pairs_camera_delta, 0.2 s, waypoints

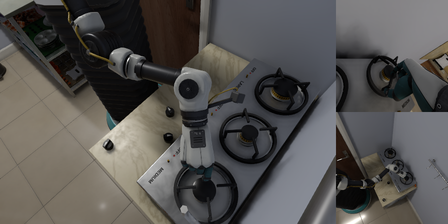R 92 147 536, 10 64 76, 2 76 -65, 28, tips 16 17 124, 16 75 125, 6 45 63, -10 43 56, -22 41 51. Base. Camera 683, -9 -53 -84

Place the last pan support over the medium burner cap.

position x=-1 y=+1 z=+1 rotation rx=+0.1 ry=+0.2 rz=+0.4 grip=-15 thumb thumb_x=+2 thumb_y=+25 thumb_z=-6 index index_x=+2 index_y=-24 index_z=-6 middle middle_x=+0 middle_y=+0 middle_z=+0 ring ring_x=+0 ring_y=+0 ring_z=+0 little little_x=+0 little_y=+0 little_z=+0
